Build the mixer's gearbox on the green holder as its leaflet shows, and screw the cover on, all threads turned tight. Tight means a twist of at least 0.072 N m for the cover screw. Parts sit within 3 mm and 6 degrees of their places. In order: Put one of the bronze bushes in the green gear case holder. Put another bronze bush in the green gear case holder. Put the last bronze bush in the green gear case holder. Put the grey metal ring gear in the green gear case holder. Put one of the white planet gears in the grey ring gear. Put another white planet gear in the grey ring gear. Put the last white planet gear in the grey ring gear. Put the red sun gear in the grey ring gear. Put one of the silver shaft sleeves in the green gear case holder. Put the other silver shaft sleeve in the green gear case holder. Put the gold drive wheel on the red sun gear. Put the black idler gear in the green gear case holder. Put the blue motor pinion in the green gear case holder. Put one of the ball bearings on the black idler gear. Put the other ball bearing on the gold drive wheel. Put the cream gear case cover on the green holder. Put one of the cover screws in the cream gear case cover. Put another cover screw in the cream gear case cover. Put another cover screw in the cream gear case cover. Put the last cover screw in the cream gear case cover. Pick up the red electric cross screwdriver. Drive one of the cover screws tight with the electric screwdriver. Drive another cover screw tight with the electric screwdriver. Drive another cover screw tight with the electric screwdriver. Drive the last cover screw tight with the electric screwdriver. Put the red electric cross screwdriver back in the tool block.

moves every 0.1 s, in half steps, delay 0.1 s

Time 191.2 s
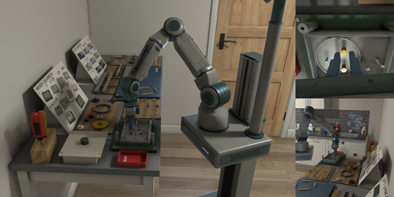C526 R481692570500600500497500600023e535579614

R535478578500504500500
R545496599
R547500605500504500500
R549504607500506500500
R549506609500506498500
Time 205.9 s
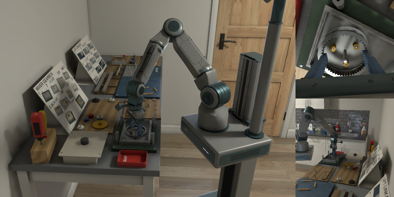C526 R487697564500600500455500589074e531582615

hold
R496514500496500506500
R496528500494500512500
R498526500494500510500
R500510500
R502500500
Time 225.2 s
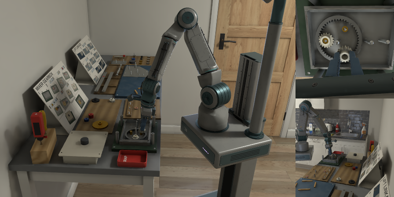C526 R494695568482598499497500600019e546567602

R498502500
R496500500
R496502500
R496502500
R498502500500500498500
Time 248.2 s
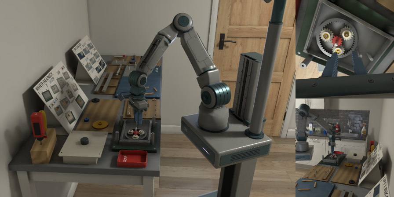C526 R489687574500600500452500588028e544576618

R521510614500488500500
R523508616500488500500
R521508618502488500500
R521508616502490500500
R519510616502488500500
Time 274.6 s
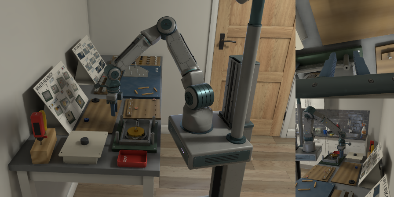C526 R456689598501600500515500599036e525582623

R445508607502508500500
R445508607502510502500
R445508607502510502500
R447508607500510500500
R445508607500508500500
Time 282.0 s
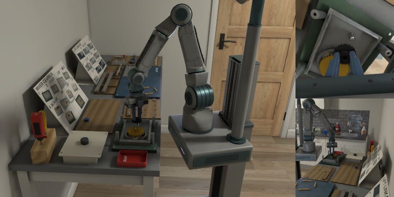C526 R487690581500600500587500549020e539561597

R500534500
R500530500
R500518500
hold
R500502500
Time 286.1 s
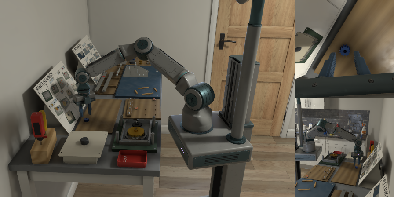C526 R416699609500600500583500556037e497608621

R500528500500508500500
R502526500
R500518500
R500510500
hold
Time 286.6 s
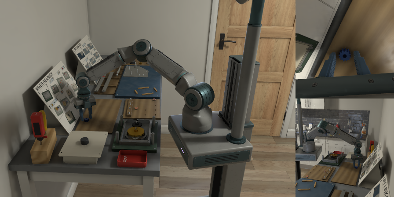C526 R416705609500600500587500550037e495610622

hold
R500498500500500500463
hold
hold
hold
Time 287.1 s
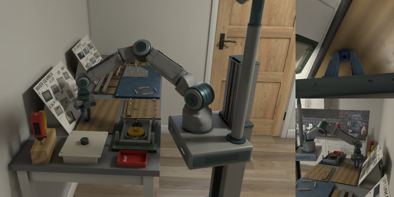C526 R416705609500600500587500550022e495610622

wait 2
R506488498500502500500
R518474496500504500500e518484510
R546462489500510500500e540466520
R574458481500518500500e558444521
R596456475500522500500e568422509
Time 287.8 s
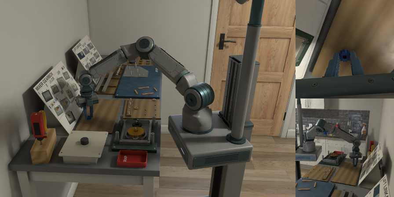C526 R422700607500600500589500546022e499607624

R606458471500524498500
R608460471498526498500
R608462471498526498500
R610464471498526498500
R612468471500524498500
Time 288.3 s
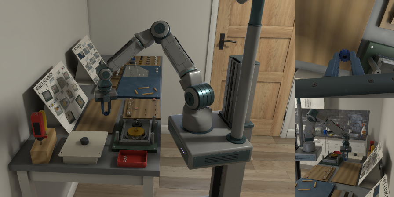C526 R451689600500600500597500524022e522583622

R612476471500526498500
R612486469500526498500
R608494471498526500500
R602500473498524500500
R586506477500520498500
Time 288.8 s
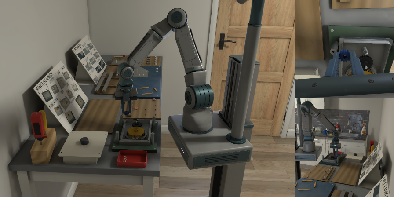C526 R476686593499600500600501504022e537569613

R564512483500514498500
R536518488500508498500
R516518496498504500500
R504512498
hold
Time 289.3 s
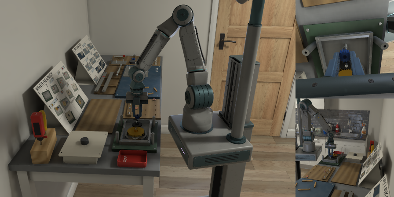C526 R488689590500600499600500495022e543564606

hold
hold
R500506504
R500512504
R500518502
R500518500
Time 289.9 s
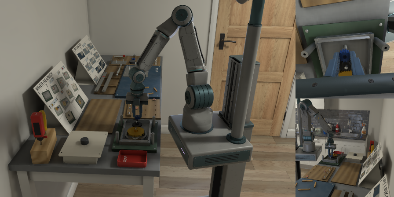C526 R488691590500600499600500495022e541565607

R500518500
R500518500
R500516500
R500512500
R500506500
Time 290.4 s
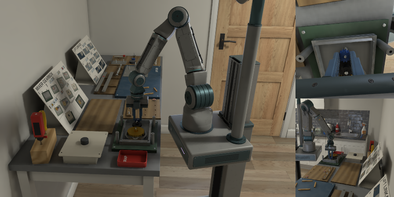C526 R488695590500600499600500495022e538566609

hold
hold
R500502500500500500510
R500502502500500500506
hold
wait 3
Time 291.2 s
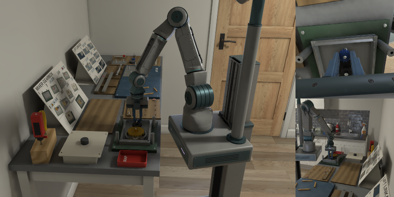C526 R488696590500600499600500495025e538567609

R500502500
hold
R500492500
R500478502
R500468508500496500508
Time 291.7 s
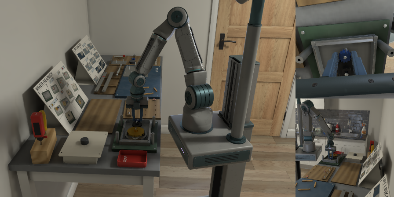C526 R488695591500600499600500495028e538567609

R500466520500488500500
R498476536500478500500
R495492554500470500500
R495506564500464500500
R495510568500460500500
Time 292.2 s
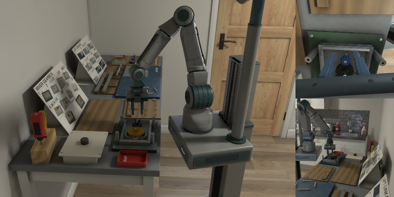C526 R487690601500600499599500515036e546567614

R495510568500460500500
R495510566500460500500
R495510568500460500500
R495508568502460500500
R495508568502460500500
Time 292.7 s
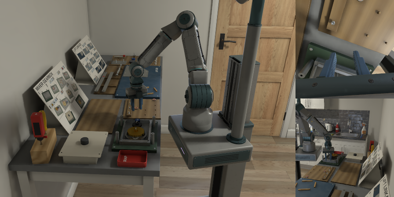C526 R486692616500600499589500545036e551574625

R495510568500460500500
R495510568500460500500
R495508568500460500500
R495508566502460500500
R497508564500462500500
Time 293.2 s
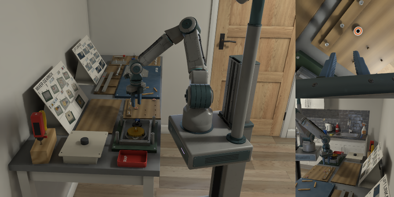C526 R485695635500600499565500576036e557586638

R497510556500468500500
R495512546500474502500
R498516532502480500500
R500518518502488500500
R500516506
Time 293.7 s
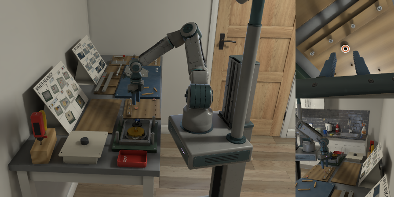C526 R485698646501600500547500588036e559593643

hold
hold
hold
R500504500500496500500
R498508500500492500500
R498512500500486500500
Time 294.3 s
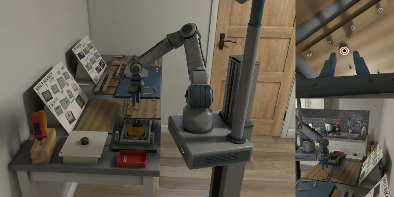C526 R485700646500600500546500589036e558594644

R498516498500484500500
R500522498500486500500
R500528498500490500500
R500526500
R500520500500498500500
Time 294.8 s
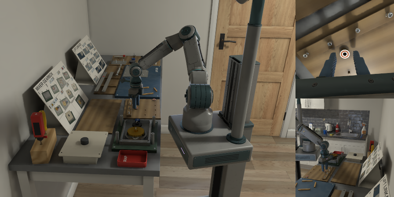C526 R484705646500600500536500593036e557598647

R502510500
hold
R500500500
R500500500500500500464
hold
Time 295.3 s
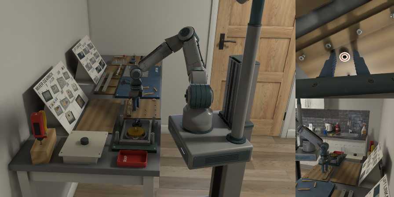C526 R484707646500600500535500594036e557599647

R500500500
hold
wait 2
R500486494
R500472482
R503464450
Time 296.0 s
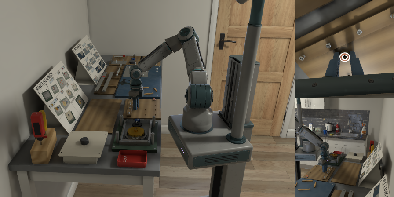C526 R484706645500600500535500594021e557597646

R505464418
R505464394
R507466386
R507468384
R505468386
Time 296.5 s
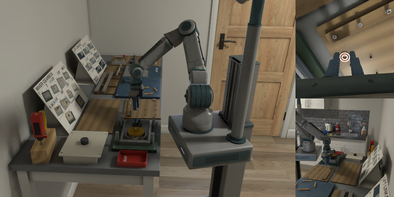C526 R486697622500600500535499594021e554585636

R505468386
R505468386
R505468388
R505472396
R505482412e474480468
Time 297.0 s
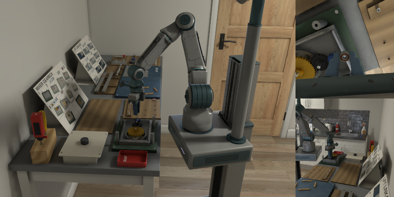C526 R487689594500600500535499594021e547574624

R503492430
R500504458
R500512480
R500512496
R500504500
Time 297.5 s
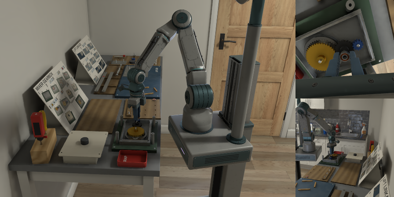C526 R487688581500600500535500594021e542573620

R500500500
hold
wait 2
R500504500
R500510500
R500516500
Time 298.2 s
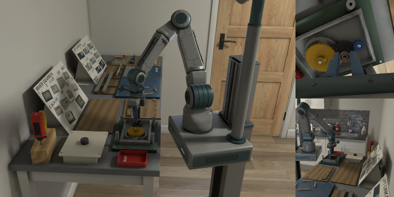C526 R488689581500600500535500594021e541573620

R498518500
R500516500
R500512500
hold
hold
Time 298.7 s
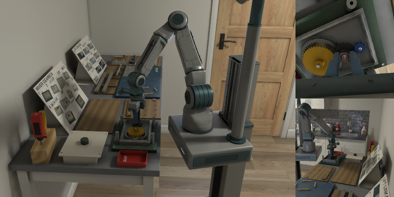C526 R487693581500600500535500594021e538574621

hold
R500502500500500500510
R500502500500500500506
hold
hold
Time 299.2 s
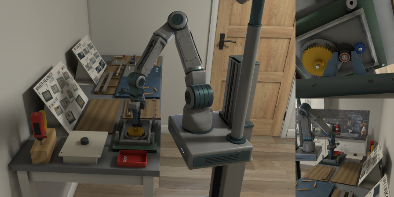C526 R487693581500600500535500594027e538574621

R500496500
R500484500
R500470506500500500509
R506464524500498500500
R513468550500496500500
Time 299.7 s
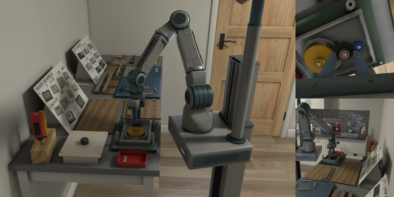C526 R487689582500600500535500594036e541573620

R521486580500496500500
R527504602500494500500e574522543
R531514612500492500500e573530547
R531514614500492500500e574532543
R531512614500492500500
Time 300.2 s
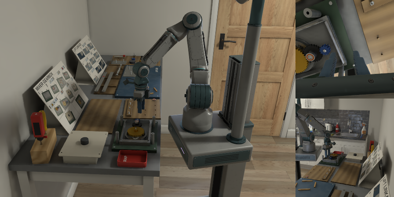C526 R494688605500600499530501595036e558576628

R531514614502492500500
R529514616502492500500
R529514616502494500500
R529514616500494500500
R531514616500492500500
